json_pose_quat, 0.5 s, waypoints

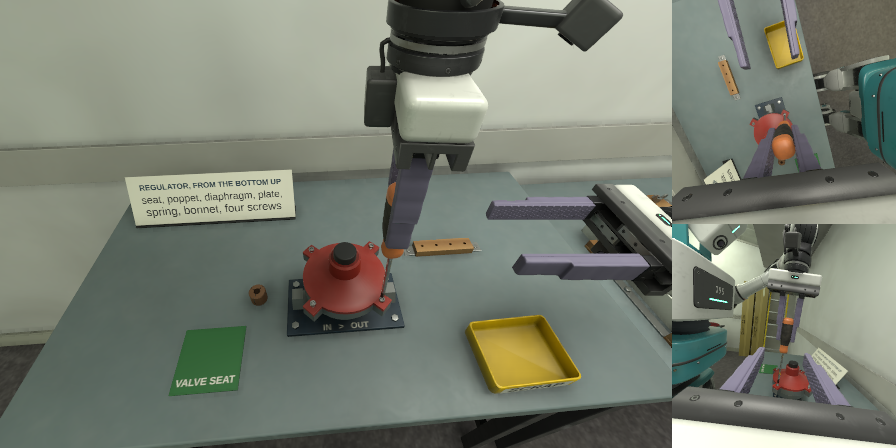R 375 -201 240, 0 100 0, 100 0 0, 71. L 378 -67 253, 0 0 -100, -100 6 0, 29. Base. Head 0 46. Camera 150 0 489, 70 0 -72, 0 -100 0
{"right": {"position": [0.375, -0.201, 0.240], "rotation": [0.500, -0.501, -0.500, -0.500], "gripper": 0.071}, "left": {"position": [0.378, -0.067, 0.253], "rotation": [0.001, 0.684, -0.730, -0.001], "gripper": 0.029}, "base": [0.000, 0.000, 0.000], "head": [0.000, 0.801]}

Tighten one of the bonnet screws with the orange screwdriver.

{"right": {"position": [0.374, -0.201, 0.240], "rotation": [0.500, -0.500, -0.500, -0.500]}, "left": {"position": [0.376, -0.066, 0.253], "rotation": [-0.001, 0.973, -0.230, 0.002], "gripper": 0.000}, "head": [-0.003, 0.800]}
